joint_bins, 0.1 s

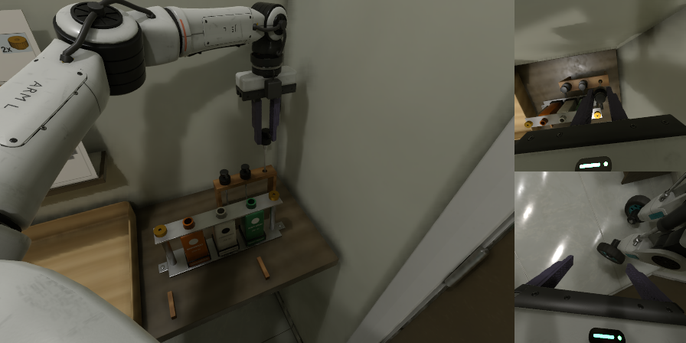R joints -48 5 27 59 -111 47 -16, -136 -317 484, 2 35 -94, 89 42 18, 128. L joints 107 29 -115 48 -68 88 69, 616 317 1028, 0 0 -100, 81 -58 1, 30. Torso joints 392. Base. Head 32 40. Camera 142 45 1370, 65 41 -64, 53 -85 0

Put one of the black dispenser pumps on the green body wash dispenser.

128 128 128 127 128 128 128 255 139 135 124 148 131 129 140 41 128 128 128 128 128 128
